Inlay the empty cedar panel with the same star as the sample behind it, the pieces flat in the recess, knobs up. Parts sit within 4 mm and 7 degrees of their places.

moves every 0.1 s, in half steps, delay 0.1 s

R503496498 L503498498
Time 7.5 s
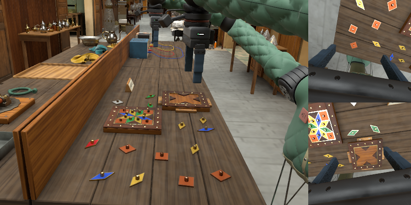C520 R506545580500600500494500600110e612518645 L531542429500600500494500600110e595507322

B500497500
B499491500
B498482500
B497473500
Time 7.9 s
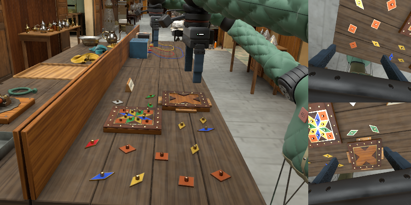C520 R507544583500600500494500600110e612518649 L531543432500600500494500600110e595507326

B497465500
B496458500
B495453500
B494447500
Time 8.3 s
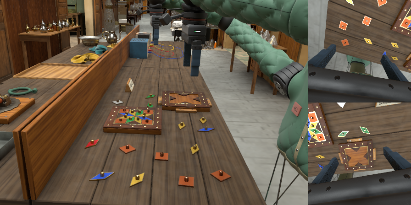C520 R507544602500600500494500600110e613518667 L532542451500600500494500600110e596507344

B495445500
B495443500
B494443500
B494445500
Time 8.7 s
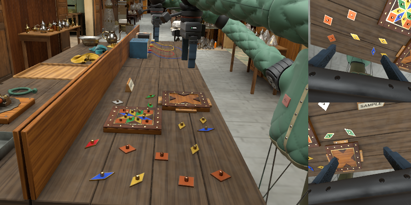C520 R508545627500600500494500600110e613518691 L533542476500600500494500600110e597507369

B495448500
B495454500
B496460500
B497467499
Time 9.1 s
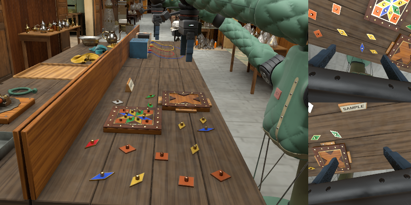C520 R509545647500600500494500600110e614518711 L534542496500600500494500600110e598507389

B498475499
B498484500
hold
hold
